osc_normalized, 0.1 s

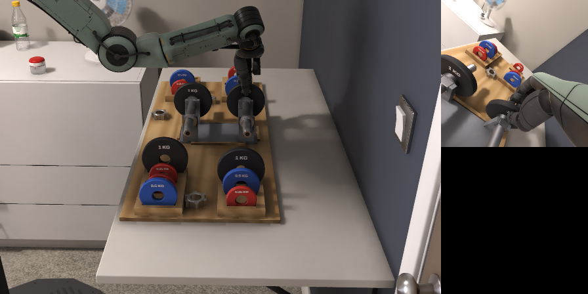R 699 -162 130, 8 -4 -100, 54 84 1, 8, tips 19 41 148, 31 68 150, 8 68 150, -14 52 68. Base. Camera -144 -1385 738, 46 75 -48, 85 -52 1

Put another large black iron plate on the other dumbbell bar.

[0.000, -0.002, -0.003, 0.000, 0.000, 0.000, 1.00, 0.000, 0.000, 0.000, 0.000, 0.000, 0.000, 0.000, 0.000, 0.000, 0.000, 0.000, 0.000, 0.000, 0.000, 0.000]
